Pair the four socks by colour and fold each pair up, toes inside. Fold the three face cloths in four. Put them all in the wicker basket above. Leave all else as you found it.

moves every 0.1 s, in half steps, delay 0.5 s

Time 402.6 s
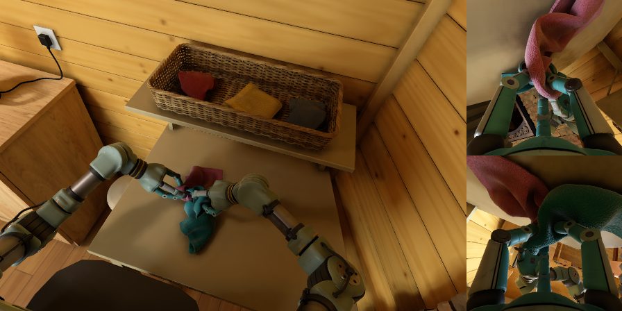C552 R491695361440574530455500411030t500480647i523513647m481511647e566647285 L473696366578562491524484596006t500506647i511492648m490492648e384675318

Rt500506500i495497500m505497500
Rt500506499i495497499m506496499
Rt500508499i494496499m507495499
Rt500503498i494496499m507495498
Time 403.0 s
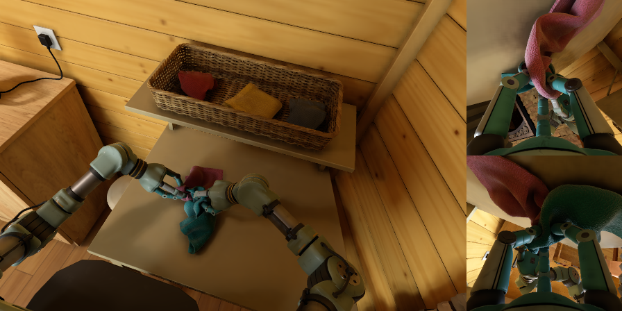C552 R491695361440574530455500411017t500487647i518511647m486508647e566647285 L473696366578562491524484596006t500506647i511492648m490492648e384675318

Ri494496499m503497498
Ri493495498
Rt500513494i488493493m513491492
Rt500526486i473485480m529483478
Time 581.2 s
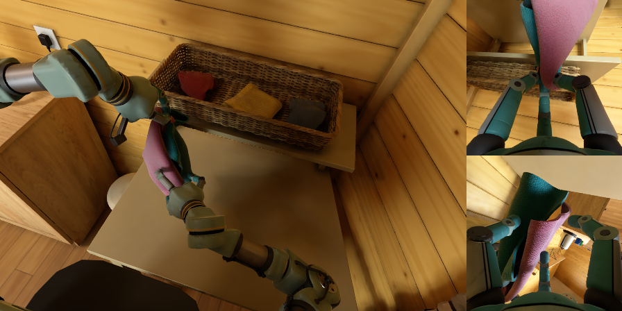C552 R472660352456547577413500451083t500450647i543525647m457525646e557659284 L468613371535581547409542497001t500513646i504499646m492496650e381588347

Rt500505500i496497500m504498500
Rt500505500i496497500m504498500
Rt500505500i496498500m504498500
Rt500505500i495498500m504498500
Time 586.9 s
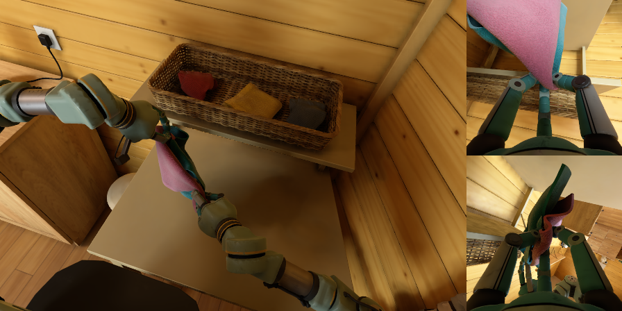C552 R493657340457547577413500451005t500494647i509507647m489507647e577651266 L466628370535581547409541497001t500513646i504499646m492496650e379599348

R529470482476500487500 L511562486507542495500e479594483
R525470481476500487500 L513562486507544495500e482596480
R524470483474500486500 L513560486507544495500e480588477
R522472484476500487500 L513556486507544495500
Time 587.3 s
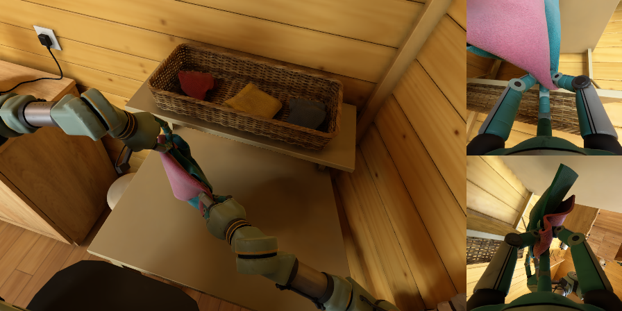C552 R498654337458553574413500451005t500494647i509507647m489507647e582645264 L467636369540580545409542506001t500513646i504499646m492496650e377607348

R521474486476500487500 L513552486507544495500
R519476490480500488500 L513546488507540497500
R514478491482500490500 L510538490507534497500
R510484492486500491500 L506528493505526497500
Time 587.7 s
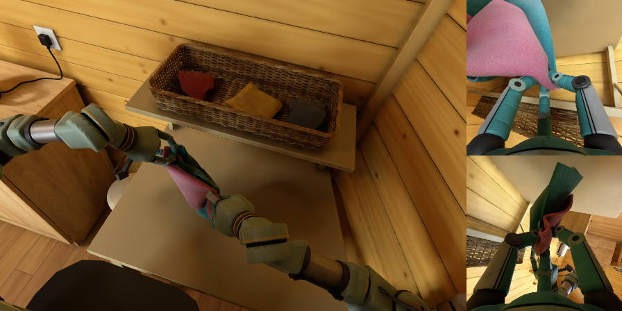C552 R502650334462564567413500451005t500494647i509507648m489508647e585633267 L470647366551578537414543528001t500513646i504498646m492496650e373621346

R508486493 L503518495504518499500
R503492495495500497500 L501510496
R503494497 L498502498502504500500
hold
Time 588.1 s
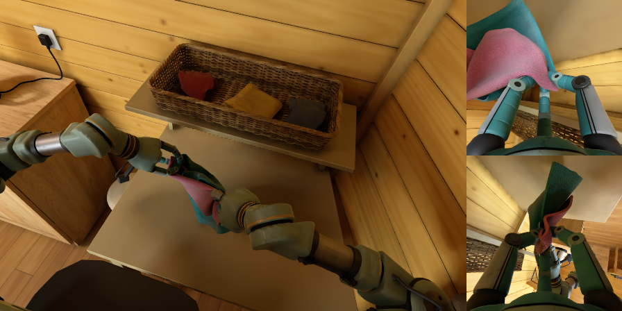C552 R506647332468575558413500451005t500494647i509507648m489508647e587622270 L472655364560575526424543549001t500513646i503498646m491496650e371632342

hold
L498498500
hold
hold
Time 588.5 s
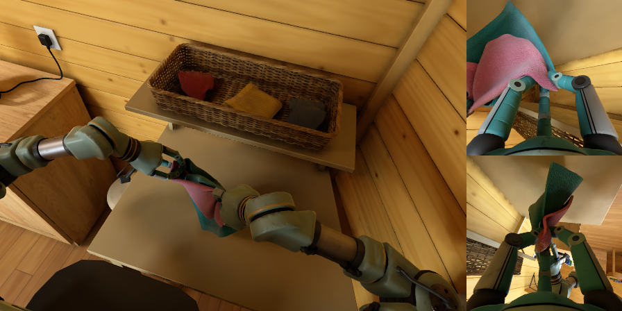C552 R507645331470579553413500451005t500494647i509507648m489508647e587616272 L473659364563574521430543557001t500512646i503498646m491496650e370636341

hold
hold
hold
hold
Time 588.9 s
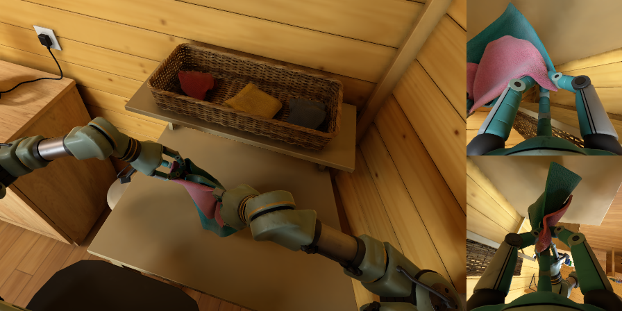C552 R507645331470579553413500451005t500494647i509507648m489508647e587616272 L473659364563574521430543558001t500512646i503498646m491496650e370636341

hold
hold
hold
hold
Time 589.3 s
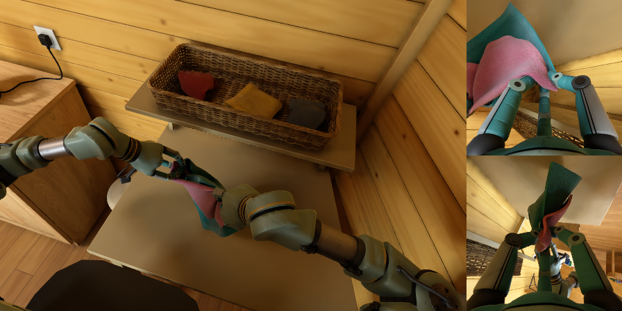C552 R507645331470579553413500451005t500494647i509507648m489508647e586616272 L473659364563574521430543558001t500512646i503498646m491496650e370636341

hold
L499500496i463522458
L504506493t500478485i473516473m535519467
L509514486t500503497i501500494m507503489
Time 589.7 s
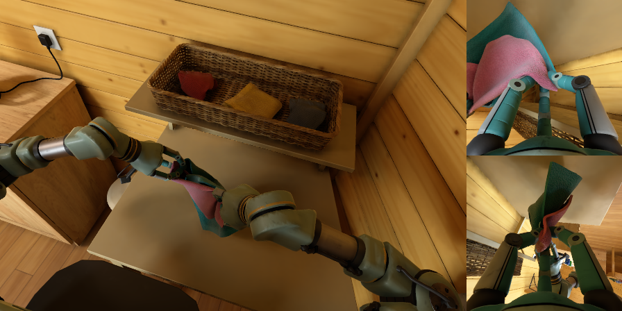C552 R507645331470579553413500451005t500494647i509507648m489508647e586616272 L473659364563574521430543558001t500512646i503498646m491496650e370636341

L515520479t500523501i526485501m479488497
L520524474t500527502i532482502m474485498
L522526472t500525501i533481502m473484499
L524526473t500511500m486492500
L522524476t500501500i506497500m496498500
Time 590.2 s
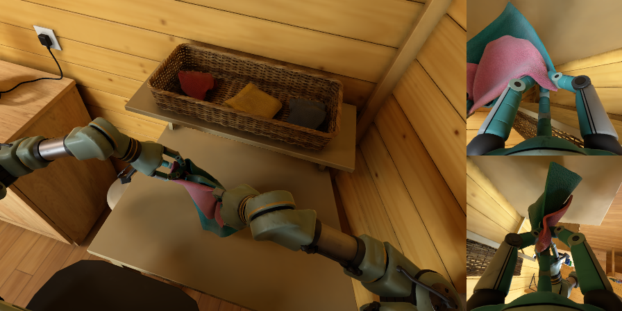C552 R507645331470579553413500451005t500494647i509507648m489508647e586616272 L474659363563574521430543558002t500513646i503498646m491496650e370636341

L517520479i498501501
L509514486i495503501m502501500
L504508489
Lt500499500
